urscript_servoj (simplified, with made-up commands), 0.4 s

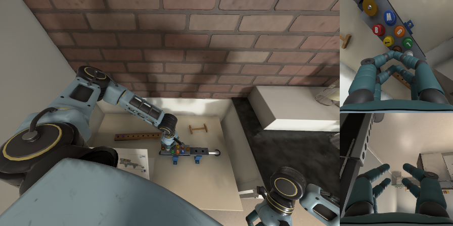R joints 58 66 -94 126 88 -100 136, 190 -268 1063, -61 -20 -76, 31 -95 0, 26, tips 18 -21 131, 19 21 131, -19 20 131, -19 -21 131. L joints 77 49 -119 117 -123 60 -111, 354 175 977, 7 -1 -100, -98 20 -7, 0, tips 18 0 126, 19 -9 130, -19 -6 130, -19 4 130. Torso joints 926. Base. Camera 116 36 1618, 52 31 -80, 50 -86 0
right: servoj([1.0122, 1.1476, -1.6380, 2.2050, 1.5331, -1.7489, 2.3784])
right: rq_move(196)
right: set_thumb([0.018, -0.021, 0.131])
right: set_index([0.019, 0.021, 0.131])
right: set_middle([-0.019, 0.020, 0.131])
right: set_ring([-0.019, -0.021, 0.131])
left: servoj([1.3430, 0.8553, -2.0782, 2.0493, -2.1459, 1.0422, -1.9376])
left: rq_move(255)
left: set_thumb([0.018, 0.000, 0.126])
left: set_index([0.019, -0.009, 0.130])
left: set_middle([-0.019, -0.006, 0.130])
left: set_ring([-0.019, 0.004, 0.130])
set_torso([0.926])
set_base([0.000, 0.000, 0.0000])

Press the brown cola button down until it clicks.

right: servoj([1.0146, 1.1447, -1.6358, 2.2023, 1.5375, -1.7527, 2.3785])
right: set_index([0.019, 0.022, 0.131])
left: servoj([1.3224, 0.8551, -2.0896, 2.0481, -2.2049, 1.0283, -1.9059])
left: set_thumb([0.018, -0.025, 0.108])
left: set_index([0.019, 0.036, 0.090])
left: set_middle([-0.019, 0.036, 0.089])
left: set_ring([-0.019, -0.038, 0.089])
set_torso([0.924])
set_base([0.000, 0.000, -0.0001])
